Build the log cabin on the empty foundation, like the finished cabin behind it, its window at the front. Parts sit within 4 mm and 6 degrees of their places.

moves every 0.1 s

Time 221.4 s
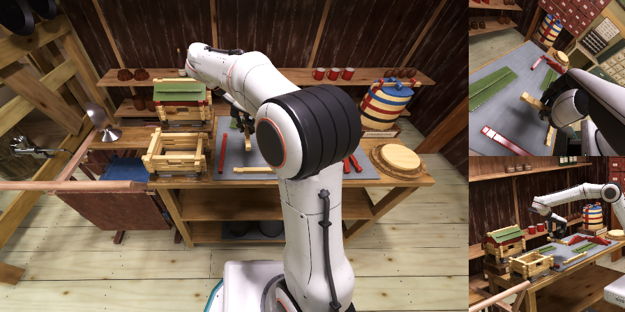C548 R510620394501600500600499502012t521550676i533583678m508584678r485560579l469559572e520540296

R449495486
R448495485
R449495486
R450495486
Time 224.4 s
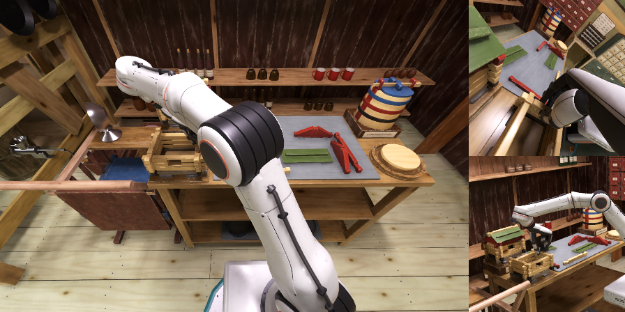C548 R468625383501600500600499500015t521548677i534584678m509584678r485560579l469559572e502549301

Rt500499500i500501500m500501500
Rt500498500i500502500m500502500
Rt500498500i500502500m500502500
Rt500495500i500505500m500505500r500499502l500499502
Rt501496500r501496504l500500504
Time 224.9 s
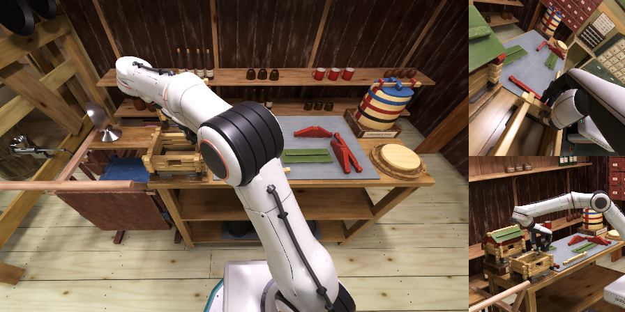C548 R468625383501600500600499500023t520544677i534588678m509589678r485560581l468559573e502549301

Rr500498508l501497507
R501495499t501500500r500499506l501499504
R501486499r500500504l501498506
R506478499m500499500r500500503l501498504
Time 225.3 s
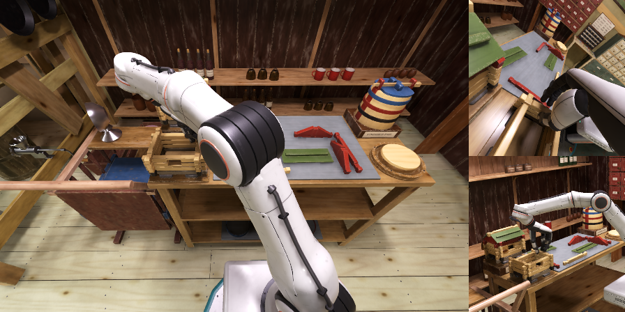C548 R468621383501600500600499500026t521543677i534590678m509590678r486557588l469557581e502549301

R520477500r500500503l501498504
R535482503r500500503l501500502
R546492504r500500503l501500502
R552500505r500500503
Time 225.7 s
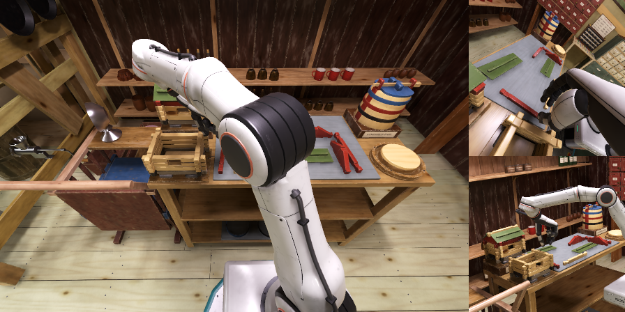C548 R484616385500600500600500500025t521543677i534590678m509589678r486557592l470555584e510543297

R554504505500499499500l500500501
R553505505
R554506504r500500501
R553505504500500500500
